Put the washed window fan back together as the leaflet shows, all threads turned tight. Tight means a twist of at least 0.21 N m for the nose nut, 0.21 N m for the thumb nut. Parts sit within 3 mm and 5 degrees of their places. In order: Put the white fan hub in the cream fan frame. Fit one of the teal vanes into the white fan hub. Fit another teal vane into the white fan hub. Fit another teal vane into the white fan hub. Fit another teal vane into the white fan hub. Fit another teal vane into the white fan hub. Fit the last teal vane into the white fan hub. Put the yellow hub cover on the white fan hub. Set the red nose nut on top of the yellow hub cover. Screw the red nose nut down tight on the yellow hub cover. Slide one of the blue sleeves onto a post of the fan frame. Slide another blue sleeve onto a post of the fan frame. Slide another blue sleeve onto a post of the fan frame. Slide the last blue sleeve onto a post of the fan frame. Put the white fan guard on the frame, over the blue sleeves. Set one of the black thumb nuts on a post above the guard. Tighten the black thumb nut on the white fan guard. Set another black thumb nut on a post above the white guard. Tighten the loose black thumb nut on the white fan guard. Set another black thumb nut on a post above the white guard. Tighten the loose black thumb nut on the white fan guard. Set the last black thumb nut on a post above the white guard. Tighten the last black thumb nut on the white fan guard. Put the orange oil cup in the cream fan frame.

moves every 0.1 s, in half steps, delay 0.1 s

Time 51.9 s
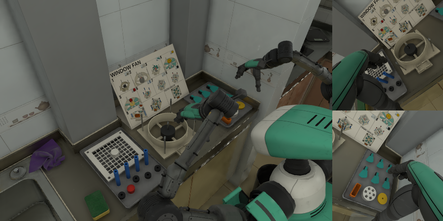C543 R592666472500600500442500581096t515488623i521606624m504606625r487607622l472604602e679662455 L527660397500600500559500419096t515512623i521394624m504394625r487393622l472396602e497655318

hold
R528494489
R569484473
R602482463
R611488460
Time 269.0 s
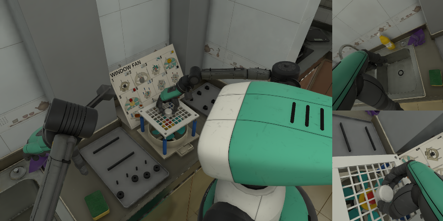C543 R504696457501600501401501512028t515523624i523566625m506567625r490543556l478542551e609636437 L444618334500600501587500451096t515512623i521394624m504394625r487393622l472396602e451623257

R501508498
R501508498500502500500
R500512500
R500514500
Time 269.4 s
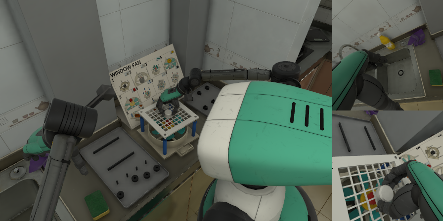C543 R504698457500600500401500514028t515523624i523566625m506567625r490543556l478542551e609635437 L443618334500600501587500451096t515512623i521394624m504394625r487393622l472396602e451623257

hold
R502502499
hold
hold
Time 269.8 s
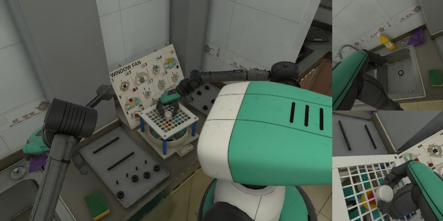C543 R504700457500600500401500515028t515523624i523566625m506567625r490543556l478542551e609636437 L443618334500600501587500451096t515512623i521394624m504394625r487393622l472396602e451623257

R500506500
R500514500
R499518498
R500516500t502516497i499491498m500493498
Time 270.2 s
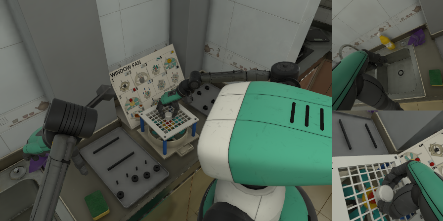C543 R504702457500600500401500515028t515523624i523566625m506567625r490543556l478542551e609636437 L443618334500600501587500451096t515512623i521394624m504394625r487393622l472396602e451623257

R500510500t501505499i500497499m500498499
Rt500499500i500501500m500501500
Rt500499500i500501500
Rt500499500i500502500m500502500
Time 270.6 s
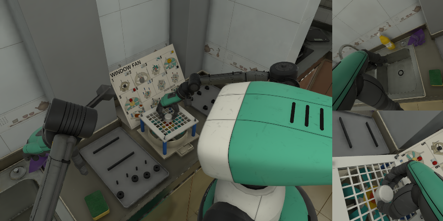C543 R504704457500600500401500515033t515521624i524568625m506569625r490543556l478542551e608636438 L443618334500600501587500451096t515512623i521394624m504394625r487393622l472396602e451623257

Rt500498500i500502500m500502500
Rt500495500i500507500m500506500r500499501l500499501
Rt500494500i500508500m500507500r500499502l500500503
Rt500497500r500498506l500499503
Rr500499504l501498506
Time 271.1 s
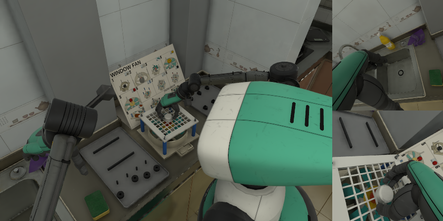C543 R504704457500600500401500515045t515516624i524576625m506576625r490542559l478541553e608636438 L443618334500600501587500451096t515512623i521394624m504394625r487393622l472396602e451623257

Rr500499506
Rr500499505l500500503
Rr500499503l500500502
Rr500500502
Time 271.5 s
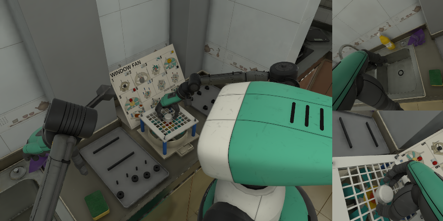C543 R504704457500600500401500515045t515516624i524577625m506577625r490540565l478539559e608636438 L443618334500600501587500451096t515512623i521394624m504394625r487393622l472396602e451623257

hold
L500498500
R500490500e502492499 L502490499e499498504
R500476500e502478499 L504478499e500490508
R500462500501500502500e502464499 L503462497501500502500e504474505
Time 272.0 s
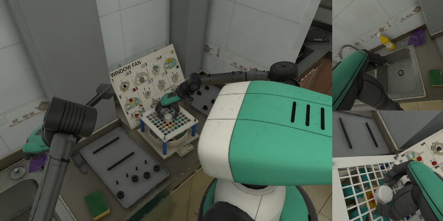C543 R504703457500600500401500515045t515516624i524577625m506577625r490540566l478539559e608636438 L444616334500600501587500451096t515512623i521394624m504394625r487393622l472396602e451623257

R501454498e502454499 L503452497e507460502
R501446498e502450499 L502444499e507452504
R502442499e501452498 L500442500e508450506
R500450500e502456499 L498452501e507456502
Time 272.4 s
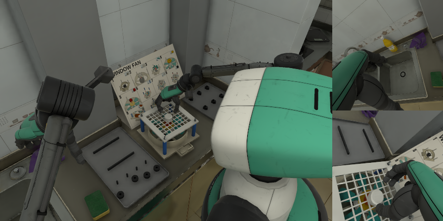C543 R504692457499600500401499514045t515516624i524577625m506577625r490540566l478539559e609627437 L444605334499600501587501451096t515512623i521394624m504394625r487393622l472396602e452615259

R498454501e500458500 L498456501e506458500
R500454500e500458500 L498456501e507458502
R500456500e500460500 L500456500e506458500
R500460500e500462500 L500460500e504462501
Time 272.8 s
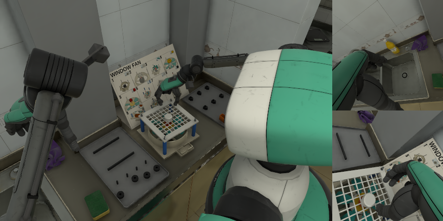C543 R504680457499600500401499514045t515516624i524577625m506577625r490540566l478539559e609615437 L444594334499600501587501451096t515512623i521394624m504394625r487393622l472396602e454603259

R500462500e500462500 L500460500e504462501
R500460500e500462500 L498460501e504462501
R500464500e500464500 L498464501e504464501
R500468500e498468501 L498468501499500498500e504468499
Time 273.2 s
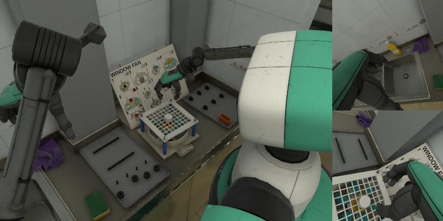C543 R504672457499600500401499515045t515516624i524577625m506577625r490540566l478539559e609607437 L444586334499600501587501451096t515512623i521394624m504394625r487393622l472396602e455595259

R500476500e498470501 L500476500e503472497
R500488500499500498500e496480501 L500488500e503484495
Re496490499
hold
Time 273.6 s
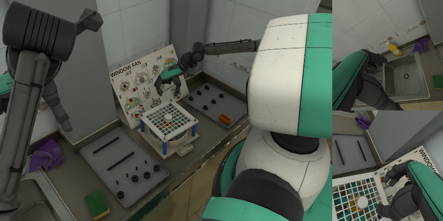C543 R504669457500600500401500514045t515516624i524577625m506577625r490540566l478539559e608603437 L444583334500600501587500451096t515512623i521394624m504394625r487393622l472396602e455591259

hold
L500498500
R501498496t500502500i500498500m500499500
R494516466500506500500t500504500
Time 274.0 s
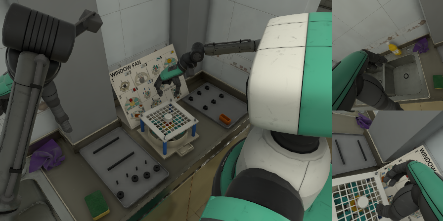C543 R504669457500600500401500514045t515516624i524577625m506577625r490540566l478539559e609603437 L443583334500600501587500451096t515512623i521394624m504394625r487393622l472396602e455591259

R485538429500514500500t500501500i500499500
R478554406500518500500t500505500i500498500m500498500
R476560407501518502500t501511498i499494499m500494499r500500498l501500498
R477568411499518502500t500501500i500499500m501500500r500499500l501500501
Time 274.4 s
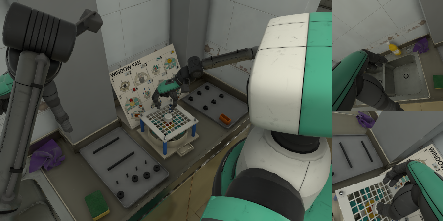C543 R501678442500600500403500524039t515520624i524574625m506575625r490540566l478539559e607605438 L444583334500600501587500451096t515512623i521394624m504394625r487393622l472396602e455591259

R479572416498520501500t500497500m500501500r500500501
R482576420500520500500
R483578424500520500500
R482582426500520500500
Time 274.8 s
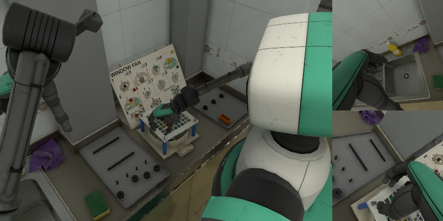C543 R496694425500600500407500537039t515520624i524574625m506575625r490540566l479539560e598616439 L443583334500600501587500451096t515512623i521394624m504394625r487393622l472396602e455591259

R483584428500520500500e445574483
R483586430500518500500e445572477
R483586436500518500500
R489568457501512502500
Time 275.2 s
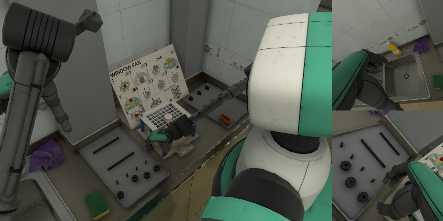C543 R492715408500600500414500551039t515520624i524574625m506575625r490540566l479539560e584635434 L443583334500600501587500451096t515512623i521394624m504394625r487393622l472396602e455591259

R497542482
R501520498
R502506499500500500500
R500500500
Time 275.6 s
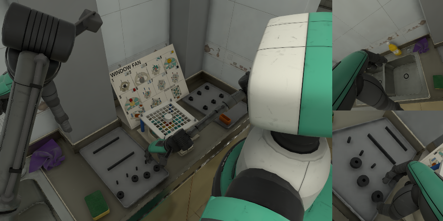C543 R492721406499600500415499553039t515520624i524574625m506575625r490540566l479539560e582639431 L444583334500600501587500451096t515512623i521394624m504394625r487393622l472396602e455591259

hold
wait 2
R501524504
R502550506
R503552503
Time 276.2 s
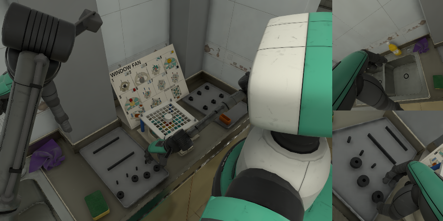C543 R491723406499600500415499553039t515520624i524574625m506575625r490540566l479539560e582640431 L443583334500600501587500451096t515512623i521394624m504394625r487393622l472396602e455591259

R500534500
R500518500
hold
hold
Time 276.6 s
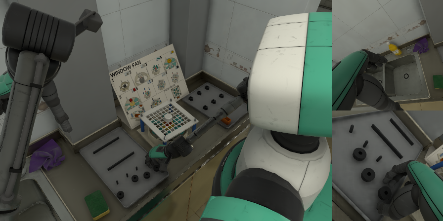C543 R492731406499600500415500553039t515519624i524574625m506575625r490540566l479539560e581643428 L443583334500600501587500451096t515512623i521394624m504394625r487393622l472396602e455591259

Rt500503500i500497500m500498500
Rt500505500i500495500m500496500
Ri500495500
Rt500504500i500495500m500496500
Rt500503500i500495500m500496500
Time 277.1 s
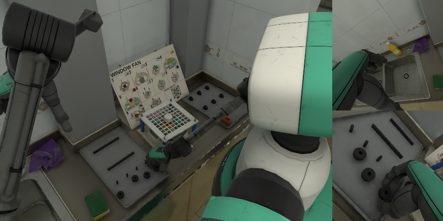C543 R492731406499600500415499553031t515524624i524569625m506571625r490540566l479539560e581644428 L443583334500600501587500451096t515512623i521394624m504394625r487393622l472396602e455591259

Rt500503500i500495500m500496500
Rt500503500i500495500m500496500
Rt500504500i500495500m500496500
Rt500499500i500499500m500496500
